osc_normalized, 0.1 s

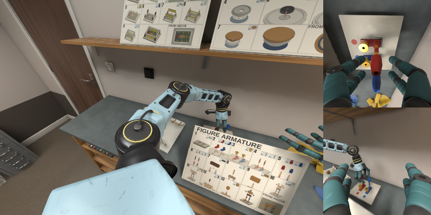R 643 164 337, 21 98 -8, 98 -21 -1, 112, tips 19 -66 131, 19 66 131, -19 66 131, -19 -66 131. L 598 429 115, 21 -15 -97, 60 80 0, 47, tips 18 31 131, 19 -32 131, -19 -33 131, -19 33 131. Base. Head 72 38. Camera 81 84 655, 23 75 -62, 95 -30 0

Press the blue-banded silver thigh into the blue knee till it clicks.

[0.000, 0.000, 0.000, 0.000, 0.000, 0.000, -1.00, 0.000, 0.000, 0.000, 0.000, 0.000, 0.000, 0.000, 0.000, 0.000, 0.000, 0.000, 0.000, 0.000, -0.003, 0.030, 0.000, 0.000, 0.000, 0.18, 0.000, 0.000, 0.000, 0.000, 0.000, 0.000, 0.000, 0.000, 0.000, 0.000, 0.000, 0.000, 0.000, 0.000, 0.000, 0.000, 0.000]
